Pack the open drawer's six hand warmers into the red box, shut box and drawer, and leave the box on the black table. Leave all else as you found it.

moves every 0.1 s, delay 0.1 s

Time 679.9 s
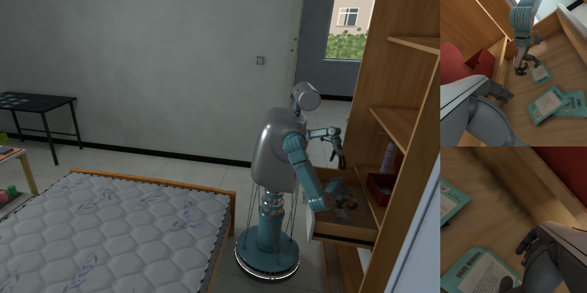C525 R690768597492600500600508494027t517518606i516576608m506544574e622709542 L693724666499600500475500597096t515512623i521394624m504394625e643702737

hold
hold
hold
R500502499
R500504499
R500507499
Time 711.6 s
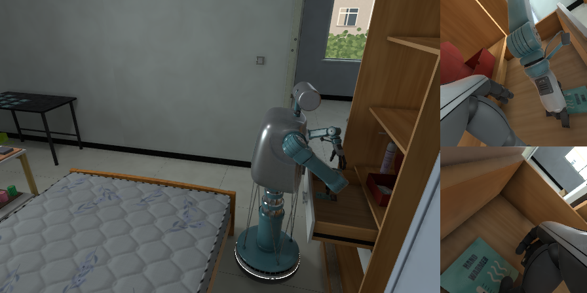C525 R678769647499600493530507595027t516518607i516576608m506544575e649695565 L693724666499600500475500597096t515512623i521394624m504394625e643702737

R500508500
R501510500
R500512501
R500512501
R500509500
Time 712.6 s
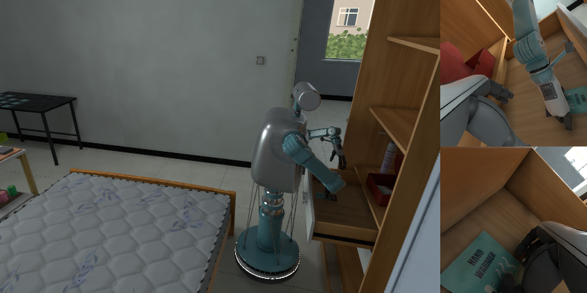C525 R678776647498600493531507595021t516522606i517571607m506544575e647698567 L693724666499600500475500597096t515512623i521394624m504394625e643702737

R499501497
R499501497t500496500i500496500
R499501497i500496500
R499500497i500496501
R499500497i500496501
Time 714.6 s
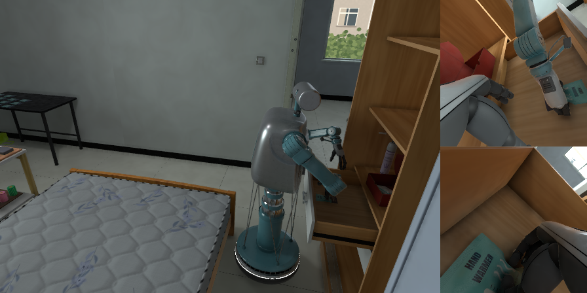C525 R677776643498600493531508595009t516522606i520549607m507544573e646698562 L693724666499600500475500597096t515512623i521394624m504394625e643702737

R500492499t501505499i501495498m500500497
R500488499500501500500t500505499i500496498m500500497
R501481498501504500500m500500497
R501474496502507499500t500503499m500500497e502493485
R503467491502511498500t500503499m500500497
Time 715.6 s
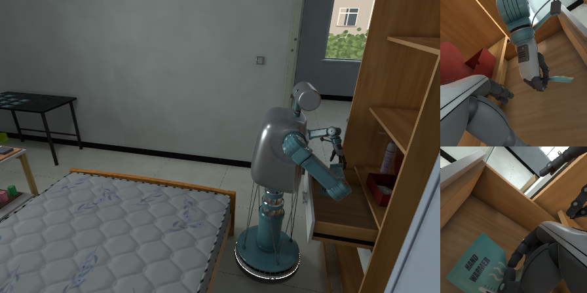C525 R681747631502600500560498580000t518530606i520545605m507544564e642693541 L693724666499600500475500597096t515512623i521394624m504394625e643702737

R510461471504517498500
R509465474503515498500e494489479
R507475480502511498500e497490485
R504485488501507499500
R502492495
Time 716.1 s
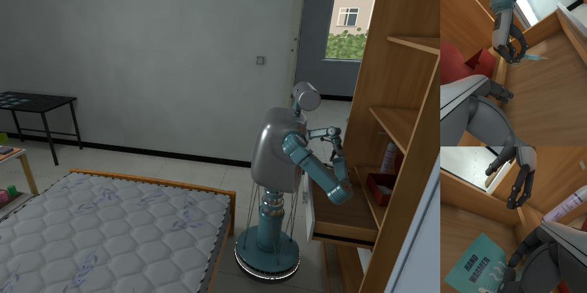C525 R685730618507600505578491561000t518530606i520546606m507545563e639688531 L693725666499600500475500597096t515512623i521394624m504394625e643702737

R501497498500501500500
hold
hold
hold
hold
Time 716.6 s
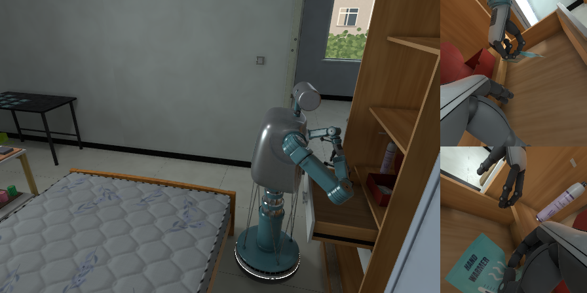C525 R686729617507600505580491560000t518530606i520546606m507545563e639688531 L693724666499600500475500597096t515512623i521394624m504394625e643702737

hold
hold
hold
Rt500503499
hold
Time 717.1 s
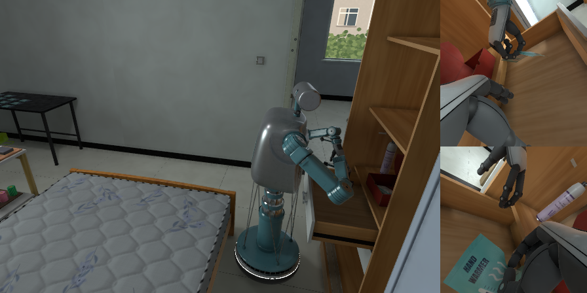C525 R686729617507600505580491560000t518530606i520546606m507545563e639688531 L693724666499600500475500597096t515512623i521394624m504394625e643702737

hold
hold
hold
hold
hold
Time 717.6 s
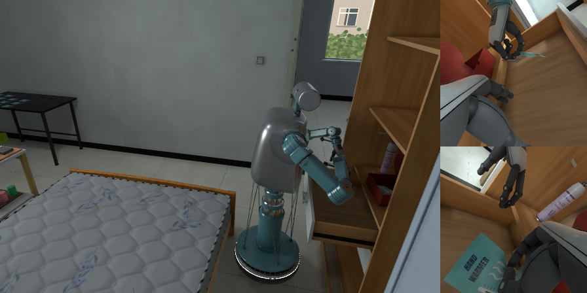C525 R686729617507600505580491560000t518531607i520546606m507545563e639688531 L693724666499600500475500597096t515512623i521394624m504394625e643702737

hold
hold
hold
hold
hold
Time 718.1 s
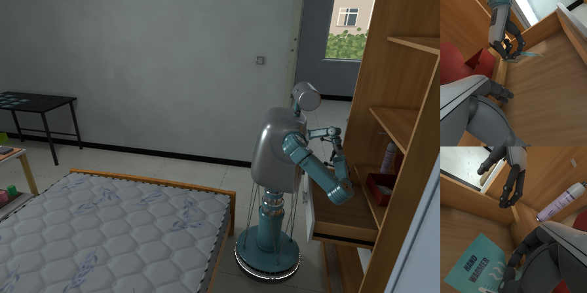C525 R686729617507600505580491560000t518531607i520546606m507545563e639688531 L693724666499600500475500597096t515512623i521394624m504394625e643702737

hold
hold
hold
hold
hold
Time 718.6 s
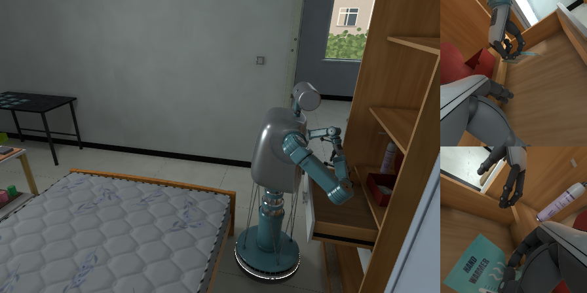C525 R686729617507600505580491560000t518531607i520546606m507545563e639688531 L693724666499600500475500597096t515512623i521394624m504394625e643702737

hold
hold
hold
hold
hold
hold
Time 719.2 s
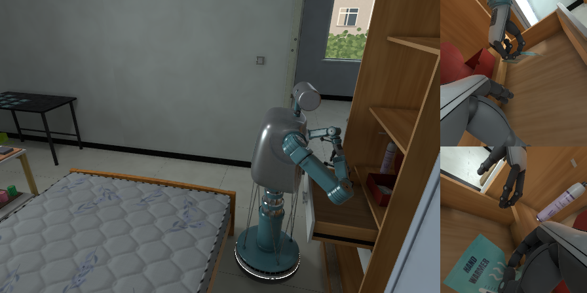C525 R686729617507600505580491560000t518531607i520546606m507545563e639688531 L693724666499600500475500597096t515512623i521394624m504394625e643702737

R503495497500502500500
R507487493500504499500
R512476486500507499500
R517467480501510499500
R521461476501512498500
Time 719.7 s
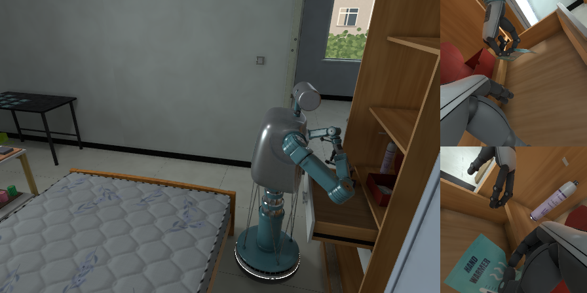C525 R689721613509599505584490554000t518531607i520546606m507545563e640684529 L693724666499600500475500597096t515512623i521394624m504394625e643702737

R523460476501512498500
R528463478500512499500
R534469480500513499500e511481500
R542478484501513498500e513484507
R548486488501513498500e515489513
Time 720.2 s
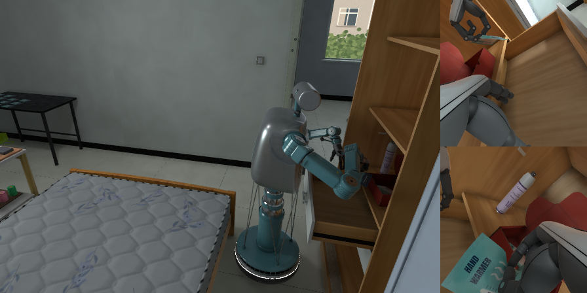C525 R705703601513599504594487533000t518531607i520546606m507545563e645674528 L693724666500600500475500597096t515512623i521394624m504394625e643701737

R551490490500513498500e517492518
R552493491500513497500e518493521
R551497491500514497500
R548502491500514498500
R541515493500514499500
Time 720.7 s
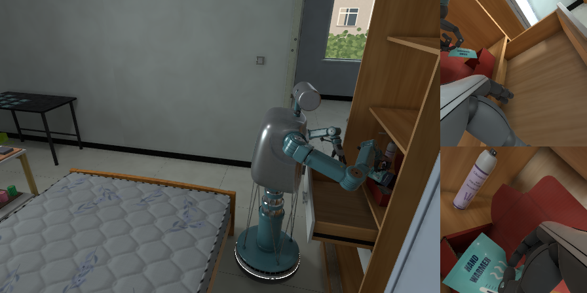C525 R732699595516599501598484509000t518531607i520546606m507545563e654670540 L693724666499600500475500597096t515512623i521394624m504394625e643702737

R532528494500514500500
R521540496500511500500
R513546497500508499500
R508545499e498516512
R506537499
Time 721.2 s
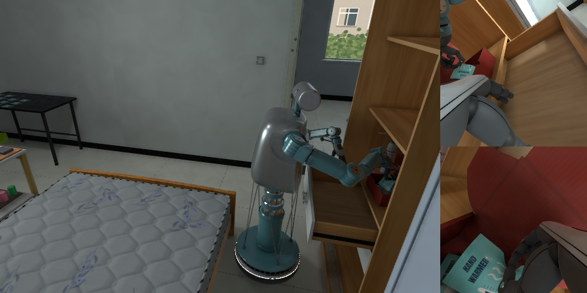C525 R745716592516599498598484489000t518531607i520546606m507545563e656677550 L693724666500600500475500597096t515512623i521394624m504394625e643702737

R504526500
R502516500i501497498
R500507500500500500500t499500500i499503500m500500502
Rt499496499i498515501m500499507
R499499500t499493501i497522502m500499506
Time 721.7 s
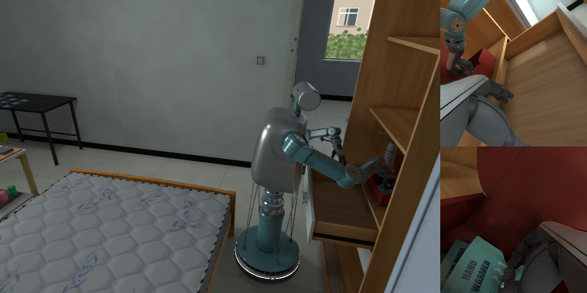C525 R747726592516599498598484489000t518531606i520548606m507545564e655680552 L693724666499600500475500597096t515512623i521394624m504394625e643702737

R499497500t499493501i497520501m500499508
Rt500496500
Rm499500504
Ri500501500
Rm500500501
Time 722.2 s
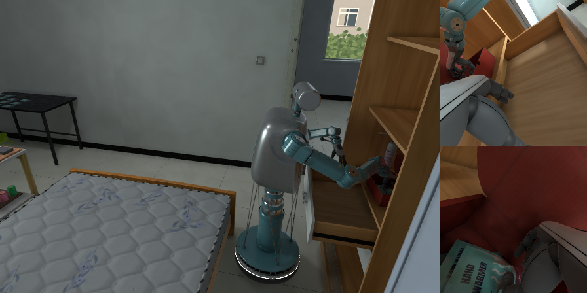C525 R746725592516599498598484489018t517524606i517570607m506543574e655680552 L693724666499600500475500597096t515512623i521394624m504394625e643702737

hold
hold
hold
hold
hold
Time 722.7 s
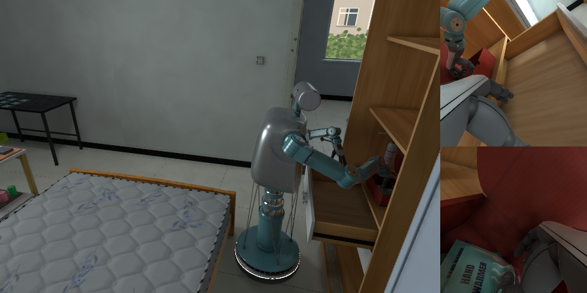C525 R746725592516599498598484489018t517524606i517570608m506543574e655680552 L693724666499600500475500597096t515512623i521394624m504394625e643702737

R499495500500502501500t499496500i500504500
R497488500500504501500t499497500i500503500
R494479501501508501500t499492501i499508500
R493474500501512502500t498488509i498511509
R493472500501514503500t498486515i498515517
